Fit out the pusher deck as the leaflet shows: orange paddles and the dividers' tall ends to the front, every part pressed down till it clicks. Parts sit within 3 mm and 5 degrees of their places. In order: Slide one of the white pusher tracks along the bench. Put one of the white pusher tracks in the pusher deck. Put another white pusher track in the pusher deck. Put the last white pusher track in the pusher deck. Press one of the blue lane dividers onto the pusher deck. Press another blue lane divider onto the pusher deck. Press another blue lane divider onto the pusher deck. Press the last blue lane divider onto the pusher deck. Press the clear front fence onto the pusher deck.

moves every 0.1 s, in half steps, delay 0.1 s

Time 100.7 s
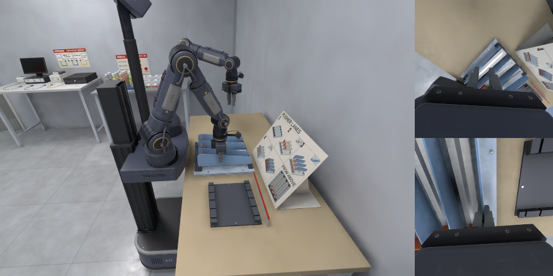C530 R513654455499600500504500400003e479527437 L533605527500600500565500424022e469530569

hold
hold
R500500500500502500500
R501502499
R501506499
R499508499
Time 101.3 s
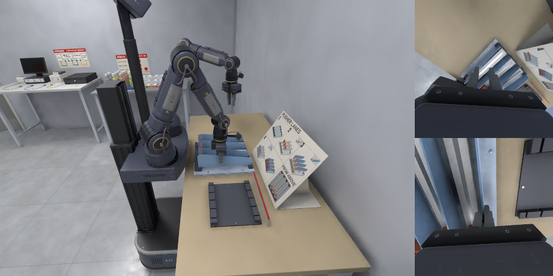C530 R513655455499600500504500400003e481528437 L533605527500600500565500424022e469530569

R497508500
R497508500
R499506499
R499504499
hold
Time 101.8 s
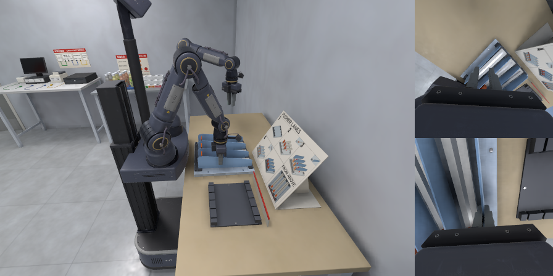C530 R513657455499600500504500400003e483529438 L533605527500600500565500424022e469530569

R497500500
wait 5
R497500497
hold
hold
hold
R499506499
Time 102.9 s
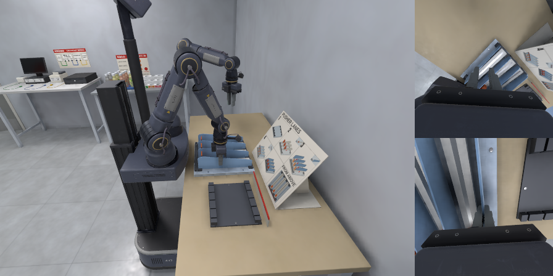C530 R513658455500600500504500400003e483529438 L533605527500600500565500424022e469530569

R499514499
R497516500
R497520497500500500500
R497522497
R497520497
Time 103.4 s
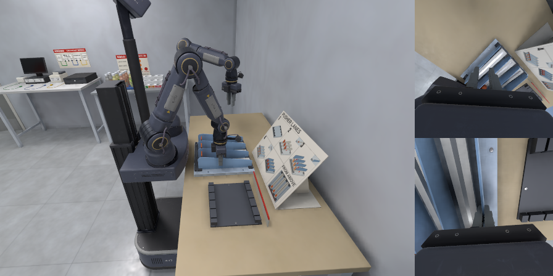C530 R513658455500600500504500400003e484529439 L533605527500600500565500424022e469530569

R497514497
R497506497
R497500497
R497496497
hold
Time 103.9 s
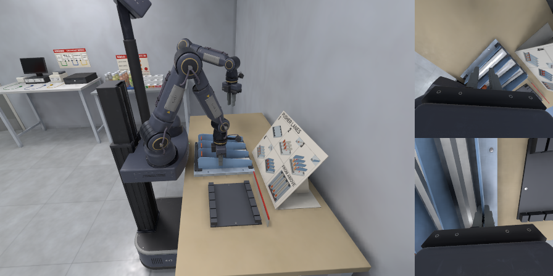C530 R513658455500600500504500400003e483529439 L533605528500600500565500424022e469530569

hold
hold
hold
R497500497500500500519
hold
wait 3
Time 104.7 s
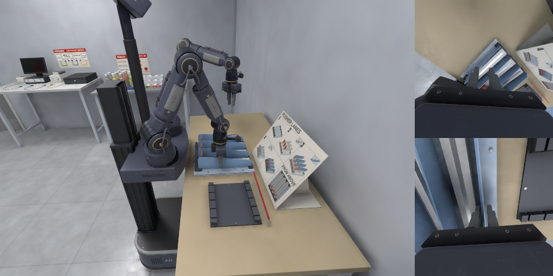C530 R513659455500600500504500400021e483529439 L533605527500600500565500424022e469530569

hold
R499498501
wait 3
R499490499
R499474499
R497450500
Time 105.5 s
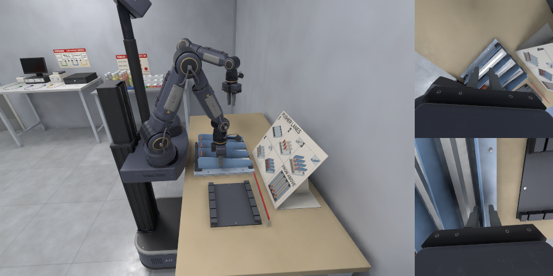C530 R513656455500600500504500400022e481528437 L533605527500600500565500424022e469530569

R499434499
R501442496500498500500
R508462489500490500500
R521482470500476500500
R535494450500460500500
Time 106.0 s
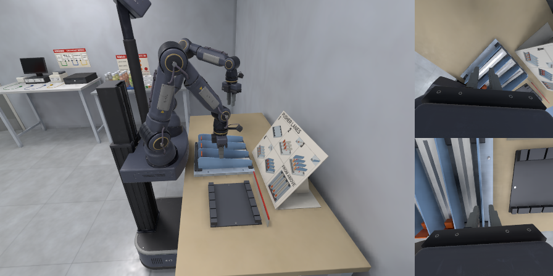C530 R515644453500600500509500400022e471524431 L533605527500600500565500424022e469530569

R550500431500444500500
R555500420499436501500
R561500414499430499500
R561498414499428499500
R561498414500430500500
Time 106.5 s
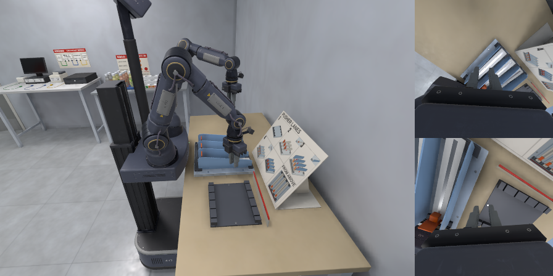C530 R530644433500600500562500421022e476528421 L533605527500600500565500424022e469530569

R561498414500430500500
R562500413499428499500
R560500416499430499500
R557498421500434500500
R548498433501444499500
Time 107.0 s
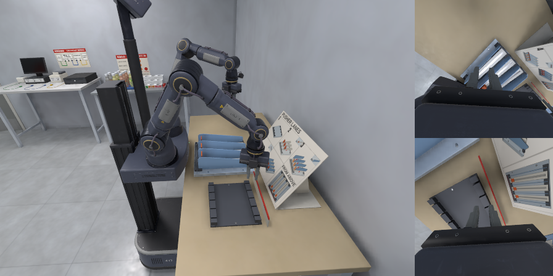C530 R548644407499600500598501481022e486538407 L533605527500600500565500424022e469530569

R532500456500462497500
R517502474499478499500
R507514490499490499500
R503526497
R499526501
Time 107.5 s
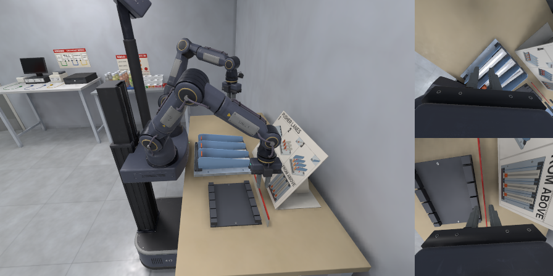C530 R553647400500600500600500501022e489543404 L533605527500600500565500424022e469530569

R499520501500500500500
R497510500
hold
hold
hold
hold
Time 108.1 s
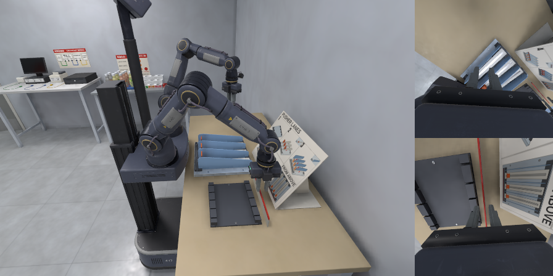C530 R553650400500600500600500501022e490544403 L533605527500600500565500424022e469530569

R499498501
R500498503
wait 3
R499504501
R499512501
R499528501
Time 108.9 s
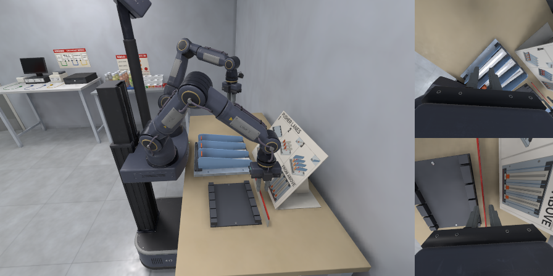C530 R553651400500600500600500501022e491544403 L533605527500600500565500424022e469530569

R499540501
R499548501
R497546500
R497534500
R497518500
